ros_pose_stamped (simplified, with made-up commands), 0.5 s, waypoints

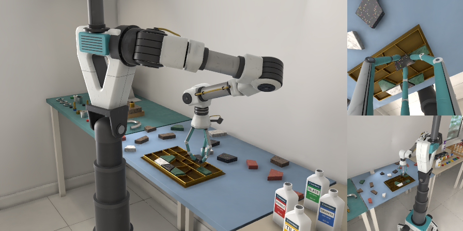R 376 -171 62, 0 0 -100, -98 -18 0, 33, tips 0 -22 199, 19 12 199, -21 12 199. Base. Camera -891 -990 752, 75 58 -31, 61 -79 0
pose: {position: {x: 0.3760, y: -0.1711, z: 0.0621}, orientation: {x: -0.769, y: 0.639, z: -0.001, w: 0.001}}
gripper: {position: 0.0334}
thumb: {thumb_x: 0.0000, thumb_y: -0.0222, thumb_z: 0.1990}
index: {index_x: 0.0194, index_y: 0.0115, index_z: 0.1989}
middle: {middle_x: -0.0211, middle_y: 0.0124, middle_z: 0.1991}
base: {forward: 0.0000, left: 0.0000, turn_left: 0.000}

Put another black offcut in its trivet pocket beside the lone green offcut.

pose: {position: {x: 0.3658, y: -0.1512, z: 0.0501}, orientation: {x: -0.789, y: 0.614, z: -0.001, w: 0.001}}
gripper: {position: 0.0190}
thumb: {thumb_x: 0.0000, thumb_y: -0.0111, thumb_z: 0.1959}
index: {index_x: 0.0049, index_y: 0.0043, index_z: 0.1941}
middle: {middle_x: -0.0041, middle_y: -0.0006, middle_z: 0.1931}
base: {forward: 0.0000, left: -0.0002, turn_left: 0.000}
